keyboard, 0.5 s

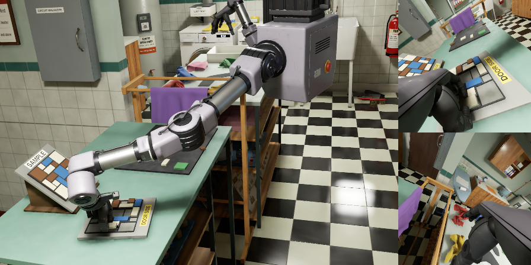R 94 381 2192, 0 100 0, -80 0 60, 96, tips 15 -12 123, 26 105 124, 5 106 125, -16 106 122, -40 102 103. L -334 753 1092, 10 100 -1, 13 -2 -99, 9, tips 15 -28 109, 22 -58 110, 5 -45 62, -12 -43 56, -28 -40 50. Base. Camera 783, -3 39 92, 100 7 0

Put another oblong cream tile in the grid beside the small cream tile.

L> f4 w1 l1 x9
